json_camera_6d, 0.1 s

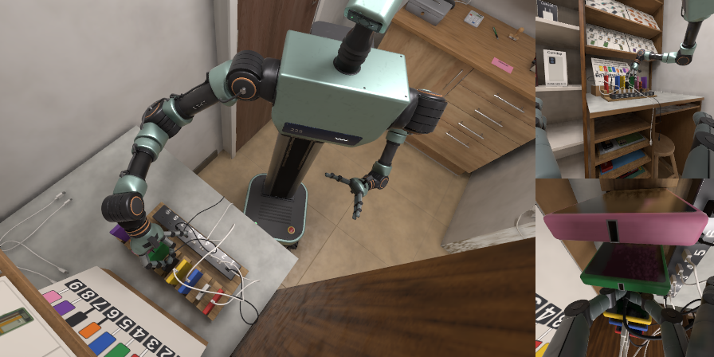R -313 251 768, 17 77 62, 55 -59 59, 45, tips 0 -6 143, 12 104 128, -12 10 145. L 283 65 1011, -85 26 -46, -45 -81 38, 126, tips 0 96 132, 12 -103 128, -12 -103 128. Base. Camera 1848, 12 -42 -90
{"right": {"position": [-0.313, 0.251, 0.768], "rotation": [-0.819, -0.239, 0.522, 0.549, -0.594, 0.588], "gripper": 0.045, "thumb": [0.000, -0.006, 0.143], "index": [0.012, 0.104, 0.128], "middle": [-0.012, 0.010, 0.145]}, "left": {"position": [0.283, 0.065, 1.011], "rotation": [0.275, -0.526, -0.805, -0.451, -0.810, 0.375], "gripper": 0.126, "thumb": [0.000, 0.096, 0.132], "index": [0.012, -0.103, 0.128], "middle": [-0.012, -0.103, 0.128]}, "base": [0.000, 0.000, 0.000]}

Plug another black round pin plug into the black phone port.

{"right": {"position": [-0.314, 0.252, 0.772], "rotation": [-0.818, -0.241, 0.522, 0.549, -0.594, 0.588], "gripper": 0.031, "thumb": [0.000, 0.007, 0.136], "index": [0.012, 0.104, 0.128], "middle": [-0.012, -0.006, 0.137]}, "left": {"position": [0.283, 0.065, 1.011], "rotation": [0.276, -0.526, -0.805, -0.451, -0.810, 0.375], "gripper": 0.126, "thumb": [0.000, 0.096, 0.132], "index": [0.012, -0.103, 0.128], "middle": [-0.012, -0.103, 0.128]}, "base": [0.000, 0.000, 0.000]}
